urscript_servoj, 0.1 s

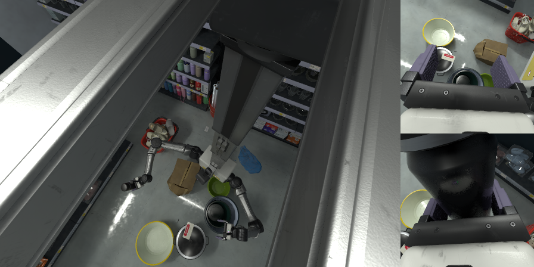R joints 119 65 -122 101 -142 64 77, 626 -503 866, 75 -48 -46, -48 -87 11, 70. L joints 91 60 -31 105 -63 89 -4, 425 294 1116, 41 -73 -55, -88 -47 -3, 94. Torso joints 49. Base. Camera 378 86 2518, -30 -23 -92, -61 79 0
servoj([2.0819, 1.1411, -2.1313, 1.7619, -2.4819, 1.1114, 1.3471]) # right
rq_move(64) # right
servoj([1.5798, 1.0545, -0.5480, 1.8398, -1.1081, 1.5523, -0.0657]) # left
rq_move(0) # left
set_torso([0.049])
set_base([0.000, 0.000, 0.0000])

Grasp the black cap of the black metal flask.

servoj([2.1013, 1.1499, -2.1411, 1.8548, -2.4044, 1.0498, 1.2869]) # right
rq_move(91) # right
